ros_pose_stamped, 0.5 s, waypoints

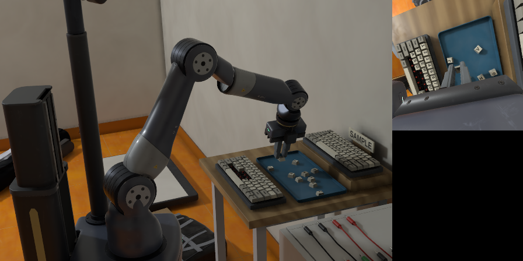R 479 312 65, -12 32 -94, 94 33 0, 15. Camera 300 -1347 816, -4 93 -37, 100 2 -6
pose: {position: {x: 0.4788, y: 0.3121, z: 0.0655}, orientation: {x: -0.570, y: -0.803, z: -0.098, w: 0.143}}
gripper: {position: 0.0147}

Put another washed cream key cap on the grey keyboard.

pose: {position: {x: 0.3664, y: 0.2882, z: 0.0604}, orientation: {x: -0.574, y: -0.800, z: -0.098, w: 0.143}}
gripper: {position: 0.0124}
